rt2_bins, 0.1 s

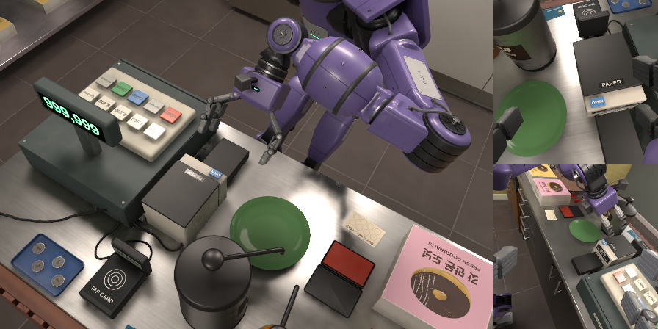R 292 -139 386, 34 81 -49, 93 -35 8, 128. L 557 163 209, 65 9 -76, 20 -98 5, 128. Camera 961 549 934, -44 -38 -81, -70 71 5

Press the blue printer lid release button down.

0 128 128 128 128 128 128 0 129 128 127 130 127 129 0
